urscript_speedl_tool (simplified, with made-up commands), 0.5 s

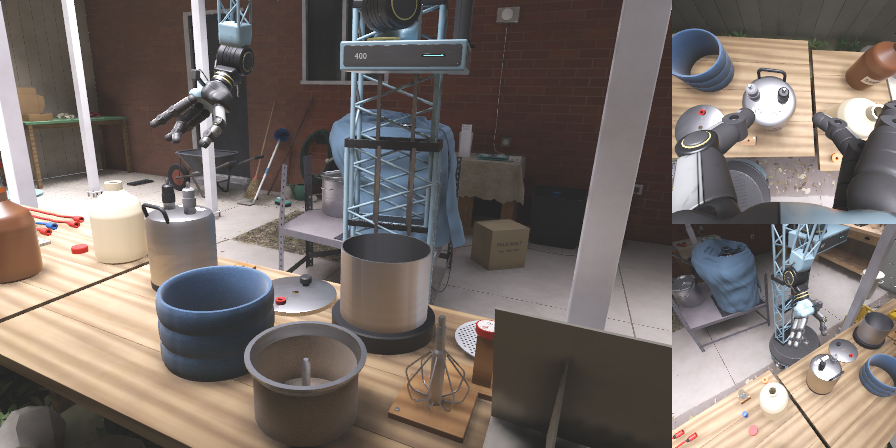R -384 132 1214, -35 76 -56, -87 -3 50, 79, tips 0 -52 176, 30 124 157, 0 50 178, -30 123 159. Camera 507, 0 29 96, 100 -1 0

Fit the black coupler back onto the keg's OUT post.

halt
